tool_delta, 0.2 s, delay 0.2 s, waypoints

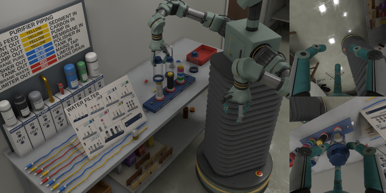R 21 918 1536, 0 100 1, -100 0 8, 51, tips 0 -32 146, 30 16 146, -29 17 146. L 349 896 1019, -1 100 0, -84 -1 55, 69, tips 0 43 147, 37 -21 147, -37 -21 147. Base. Camera 2017, -4 60 80, 100 6 0

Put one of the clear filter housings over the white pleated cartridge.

R500500515500500500486t500521492i471484487m526487487 L499501500500500500501t500500500i500500500m500500500 B500500500
